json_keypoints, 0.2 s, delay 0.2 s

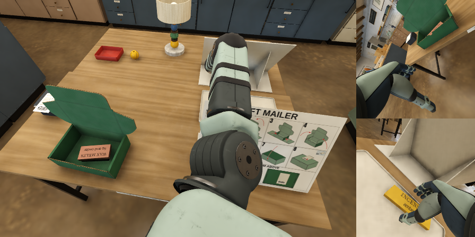R 105 -611 49, -21 -10 -97, -44 90 0, 63, tips 13 2 105, 17 77 106, 3 77 105, -11 78 102. L 416 181 162, 10 3 -99, -81 59 -7, 81, tips 13 11 103, 18 -89 104, 3 -89 105, -10 -90 102. Base. Head -61 53. Camera 88 -66 665, 29 -52 -80, -88 -48 0
{"right": {"points": [130.3, -599.6, 165.3, 122.9, -648.7, 48.5, 86.6, -574.1, 48.9], "thumb": [12.8, 1.7, 104.7], "index": [17.4, 77.3, 105.6], "middle": [3.3, 77.5, 105.3], "ring": [-10.9, 77.5, 101.8]}, "left": {"points": [403.8, 177.5, 281.5, 375.7, 210.5, 158.8, 456.7, 151.3, 165.5], "thumb": [12.8, 10.6, 103.2], "index": [17.8, -88.9, 104.3], "middle": [3.2, -89.4, 105.4], "ring": [-10.4, -90.2, 101.8]}, "base": [0.0, 0.0, 0.000], "head": [-1.071, 0.928]}

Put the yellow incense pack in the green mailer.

{"right": {"points": [130.5, -601.6, 139.2, 123.5, -651.3, 22.4, 86.9, -576.1, 22.6], "thumb": [13.0, 2.1, 104.7], "index": [17.4, 77.5, 105.6], "middle": [3.3, 77.7, 105.3], "ring": [-11.0, 77.3, 101.8]}, "left": {"points": [403.8, 177.5, 281.5, 375.7, 210.4, 158.8, 456.7, 151.2, 165.6], "thumb": [12.9, 10.5, 103.6], "index": [17.8, -89.2, 104.4], "middle": [3.3, -89.6, 105.4], "ring": [-10.4, -90.4, 101.7]}, "base": [0.0, -0.2, 0.000]}
